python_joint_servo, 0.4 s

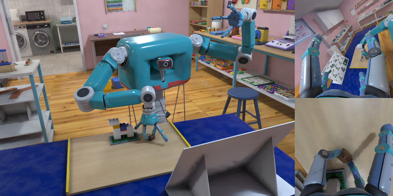R joints 41 57 -45 118 -112 95 -49, 386 -273 30, -1 1 -100, 32 -95 -1, 27, tips 0 -20 123, 96 0 109, 0 20 123, -96 0 109. L joints 53 54 10 117 -62 67 -87, 390 187 518, 19 -98 -7, -96 -20 21, 126, tips 0 73 123, 73 0 123, 0 -73 123, -73 0 123. Torso joints 355. Base. Camera 1319 -800 658, -81 45 -37, 51 86 -6
right.servo_j([0.717, 1.003, -0.793, 2.065, -1.962, 1.661, -0.848])
right.gripper.move(0.027)
right.move_thumb(0.000, -0.020, 0.123)
right.move_index(0.096, 0.000, 0.109)
right.move_middle(0.000, 0.020, 0.123)
right.move_ring(-0.096, 0.000, 0.109)
left.servo_j([0.920, 0.941, 0.180, 2.034, -1.090, 1.165, -1.517])
left.gripper.move(0.126)
left.move_thumb(0.000, 0.073, 0.123)
left.move_index(0.073, 0.000, 0.123)
left.move_middle(0.000, -0.073, 0.123)
left.move_ring(-0.073, 0.000, 0.123)
torso.move(0.355)
base.move(0.000, 0.000, 0.000)

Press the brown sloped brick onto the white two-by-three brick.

right.servo_j([0.716, 1.003, -0.793, 2.064, -1.963, 1.661, -0.849])
right.gripper.move(0.010)
right.move_thumb(0.000, 0.006, 0.106)
right.move_index(0.087, 0.000, 0.115)
right.move_middle(0.000, -0.016, 0.097)
right.move_ring(-0.087, 0.000, 0.116)
